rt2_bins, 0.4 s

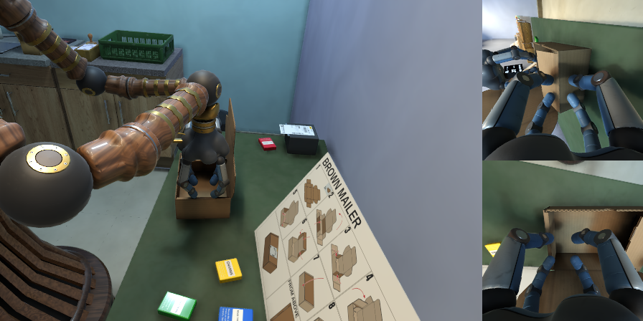R 659 -90 893, 0 -2 -100, 73 68 -1, 55, tips 0 -37 179, 37 0 179, 0 38 179, -39 0 179. L 665 118 872, -2 -89 -46, -69 35 -63, 44, tips 0 30 179, 34 -4 180, 4 -33 180, -28 0 178. Base. Camera 631 -798 1453, 15 82 -55, 99 -13 6

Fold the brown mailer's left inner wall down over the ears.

0 128 128 128 128 128 128 174 128 128 128 128 128 128 128 128 128 129 127 128 128 125 127 161 128 128 203 128 128 128 126 130 127 126 129 127 128 128 128 128 128 128
